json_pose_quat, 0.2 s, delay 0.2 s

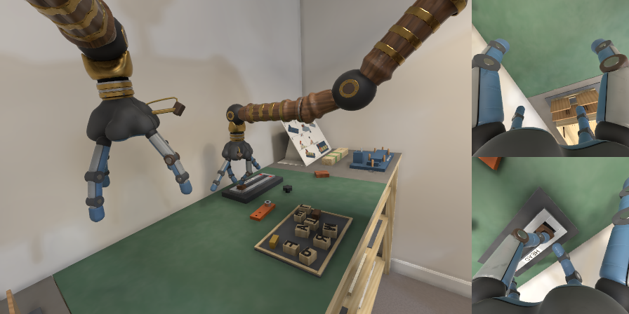R 818 -298 67, 9 -2 -100, 98 -20 9, 16, tips 0 -16 177, 146 0 157, 0 20 179, -146 0 158. L 760 194 248, 4 -8 -100, -98 -18 -2, 195, tips 0 110 179, 110 0 179, 0 -110 179, -110 0 179. Base. Camera 343 473 401, 51 -83 -25, -86 -50 -10
{"right": {"position": [0.818, -0.298, 0.067], "rotation": [0.035, 0.773, 0.633, 0.030], "gripper": 0.016, "thumb": [0.000, -0.016, 0.177], "index": [0.146, 0.000, 0.157], "middle": [0.000, 0.020, 0.179], "ring": [-0.146, 0.000, 0.158]}, "left": {"position": [0.760, 0.194, 0.248], "rotation": [0.019, 0.768, -0.639, 0.040], "gripper": 0.195, "thumb": [0.000, 0.110, 0.179], "index": [0.110, 0.000, 0.179], "middle": [0.000, -0.110, 0.179], "ring": [-0.110, 0.000, 0.179]}, "base": [0.000, 0.000, 0.000]}

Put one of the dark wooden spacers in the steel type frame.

{"right": {"position": [0.812, -0.297, 0.071], "rotation": [-0.005, 0.781, 0.624, -0.003], "gripper": 0.057, "thumb": [0.000, -0.045, 0.181], "index": [0.147, 0.000, 0.157], "middle": [0.000, 0.032, 0.179]}, "left": {"position": [0.760, 0.193, 0.248]}}
